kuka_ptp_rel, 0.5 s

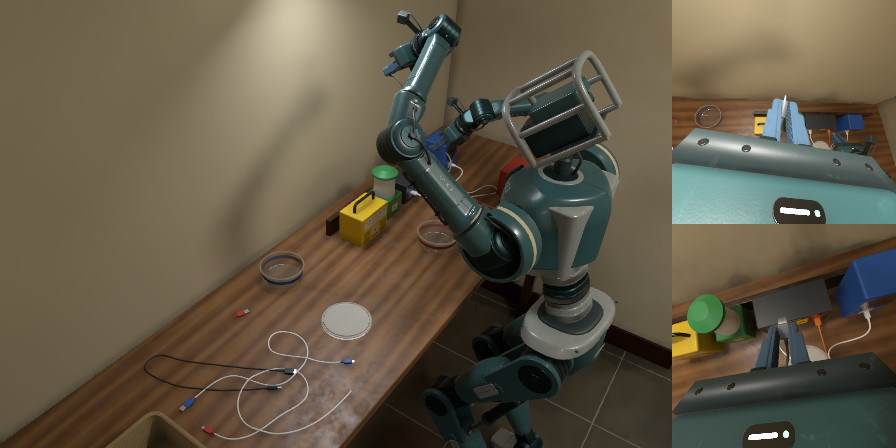R joints 112 60 -105 118 -112 66 60, 527 -241 212, 64 5 -76, 7 -100 0, 15. L joints 134 19 -78 78 -96 96 55, 501 60 553, 76 -6 -64, -7 -100 0, 9. Torso joints 339. Base. Camera -394 1193 1087, 56 -59 -58, -72 -69 0

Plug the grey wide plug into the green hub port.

R: PTP_REL {A1 -1.50, A2 -1.01, A3 -3.17, A4 -0.09, A5 -2.32, A6 -2.58, A7 1.96}
R: GRIP(0.3)
L: PTP_REL {A1 2.06, A2 -5.81, A3 0.61, A4 -7.02, A5 0.33, A6 0.34, A7 -1.59}
L: GRIP(0.0)
SET_torso({t1 -0.9})
